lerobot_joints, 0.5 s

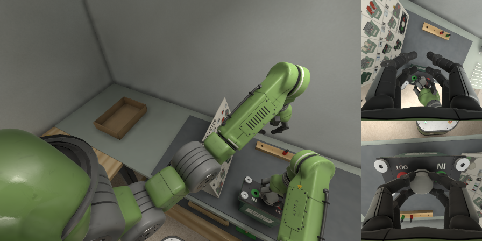R joints -2 -31 79 65 121 147 34, 438 -185 979, 1 1 -100, 2 100 1, 22, tips 20 -18 144, 18 20 144, -18 21 145, -18 -21 145. L joints -28 22 70 34 130 134 -94, 594 -80 1173, 30 -16 -94, 26 -93 24, 18, tips 19 17 147, 18 -17 147, -18 -17 147, -18 17 146. Torso joints 787. Base. Camera 99 35 1633, 60 31 -74, 46 -89 0
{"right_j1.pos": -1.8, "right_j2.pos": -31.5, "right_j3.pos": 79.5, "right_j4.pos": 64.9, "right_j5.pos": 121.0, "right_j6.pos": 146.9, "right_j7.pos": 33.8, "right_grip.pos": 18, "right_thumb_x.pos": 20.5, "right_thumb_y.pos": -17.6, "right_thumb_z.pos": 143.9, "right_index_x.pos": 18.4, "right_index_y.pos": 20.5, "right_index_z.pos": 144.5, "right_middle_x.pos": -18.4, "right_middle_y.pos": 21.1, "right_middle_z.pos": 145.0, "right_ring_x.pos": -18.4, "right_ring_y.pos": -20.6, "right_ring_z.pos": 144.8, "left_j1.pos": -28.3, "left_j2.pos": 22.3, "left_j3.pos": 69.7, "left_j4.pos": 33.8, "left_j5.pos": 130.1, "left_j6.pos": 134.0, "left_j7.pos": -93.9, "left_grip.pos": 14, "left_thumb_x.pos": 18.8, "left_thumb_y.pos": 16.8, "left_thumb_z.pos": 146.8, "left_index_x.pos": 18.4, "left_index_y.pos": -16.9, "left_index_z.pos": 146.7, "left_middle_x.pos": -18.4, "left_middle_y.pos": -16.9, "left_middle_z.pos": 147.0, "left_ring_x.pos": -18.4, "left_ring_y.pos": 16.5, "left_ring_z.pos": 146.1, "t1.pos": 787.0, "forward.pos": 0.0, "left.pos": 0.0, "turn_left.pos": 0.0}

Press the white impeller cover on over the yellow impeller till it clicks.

{"right_j1.pos": -2.2, "right_j2.pos": -32.5, "right_j3.pos": 81.7, "right_j4.pos": 63.7, "right_j5.pos": 118.9, "right_j6.pos": 149.0, "right_j7.pos": 32.4, "right_grip.pos": 6, "right_thumb_x.pos": 17.7, "right_thumb_y.pos": 23.4, "right_thumb_z.pos": 115.0, "right_index_x.pos": 18.4, "right_index_y.pos": -36.5, "right_index_z.pos": 96.5, "right_middle_x.pos": -18.4, "right_middle_y.pos": -36.0, "right_middle_z.pos": 96.3, "right_ring_x.pos": -18.4, "right_ring_y.pos": 36.5, "right_ring_z.pos": 96.0, "left_j1.pos": -28.4, "left_j2.pos": 21.7, "left_j3.pos": 70.4, "left_j4.pos": 34.0, "left_j5.pos": 129.8, "left_j6.pos": 134.4, "left_j7.pos": -94.0, "left_grip.pos": 14, "left_thumb_x.pos": 18.8, "left_thumb_y.pos": 17.1, "left_thumb_z.pos": 146.9, "left_index_x.pos": 18.4, "left_index_y.pos": -17.2, "left_index_z.pos": 146.8, "left_middle_x.pos": -18.4, "left_middle_y.pos": -17.2, "left_middle_z.pos": 147.0, "left_ring_x.pos": -18.4, "left_ring_y.pos": 15.8, "left_ring_z.pos": 146.1, "t1.pos": 787.3, "forward.pos": 0.0, "left.pos": 0.0, "turn_left.pos": 0.0}
